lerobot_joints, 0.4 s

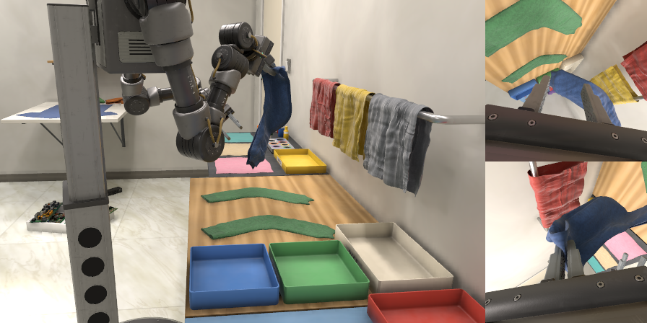R joints 12 -7 -28 142 -5 -94 103, 471 -36 460, 78 42 -47, -48 -10 -87, 6. L joints 2 30 -3 106 -72 -7 157, 426 186 221, 30 -81 -50, 73 -14 67, 50. Torso joints 943. Base. Camera -136 -1211 537, 38 88 -28, 92 -39 1
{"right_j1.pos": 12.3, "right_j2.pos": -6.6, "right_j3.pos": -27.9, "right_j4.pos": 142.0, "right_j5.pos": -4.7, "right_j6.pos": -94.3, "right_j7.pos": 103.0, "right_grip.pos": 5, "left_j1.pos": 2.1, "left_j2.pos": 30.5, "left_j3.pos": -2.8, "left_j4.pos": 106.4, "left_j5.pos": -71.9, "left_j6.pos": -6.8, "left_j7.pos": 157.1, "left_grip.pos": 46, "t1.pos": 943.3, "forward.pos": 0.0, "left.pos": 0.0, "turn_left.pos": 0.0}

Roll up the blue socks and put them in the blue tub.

{"right_j1.pos": 12.3, "right_j2.pos": -6.7, "right_j3.pos": -27.9, "right_j4.pos": 142.0, "right_j5.pos": -4.6, "right_j6.pos": -94.3, "right_j7.pos": 102.9, "right_grip.pos": 3, "left_j1.pos": 2.1, "left_j2.pos": 30.5, "left_j3.pos": -2.8, "left_j4.pos": 106.4, "left_j5.pos": -71.9, "left_j6.pos": -6.8, "left_j7.pos": 157.1, "left_grip.pos": 46, "t1.pos": 943.3, "forward.pos": 0.0, "left.pos": 0.0, "turn_left.pos": 0.0}
